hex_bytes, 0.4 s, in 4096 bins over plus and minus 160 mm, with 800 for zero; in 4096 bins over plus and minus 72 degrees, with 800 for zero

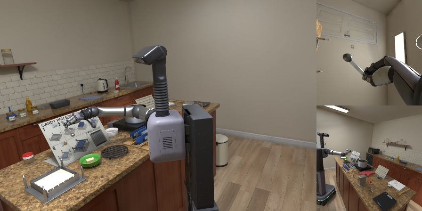R -556 386 1169, -79 40 -47, 19 -57 -80, 0, tips 12 34 104, 19 42 105, 5 43 105, -8 36 47. Base. Camera 657, -2 26 97, 100 8 0

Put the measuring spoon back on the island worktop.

8007FD7F3800800800FFF80080080080080080080080080080080080059A5C382D
